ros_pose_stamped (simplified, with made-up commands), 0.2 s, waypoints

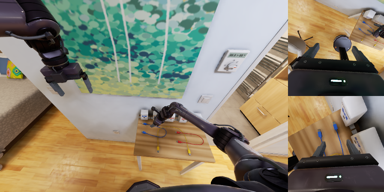R 554 -170 93, 24 34 -91, 81 -59 0, 70. L 508 226 541, 0 0 -100, 0 -100 0, 110. Base. Camera 138 -15 820, 71 -12 -69, -17 -99 0
right_pose: {position: {x: 0.5545, y: -0.1697, z: 0.0930}, orientation: {x: -0.870, y: -0.444, z: -0.191, w: 0.100}}
right_gripper: {position: 0.0696}
left_pose: {position: {x: 0.5076, y: 0.2260, z: 0.5406}, orientation: {x: -1.000, y: 0.000, z: 0.001, w: 0.000}}
left_gripper: {position: 0.1100}
base: {forward: 0.0000, left: 0.0000, turn_left: 0.000}

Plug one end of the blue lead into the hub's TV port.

right_pose: {position: {x: 0.5761, y: -0.1438, z: 0.0808}, orientation: {x: -0.825, y: -0.523, z: -0.180, w: 0.118}}
right_gripper: {position: 0.0330}
left_pose: {position: {x: 0.5076, y: 0.2267, z: 0.5406}, orientation: {x: -1.000, y: 0.000, z: 0.001, w: 0.000}}
base: {forward: -0.0001, left: 0.0000, turn_left: 0.000}
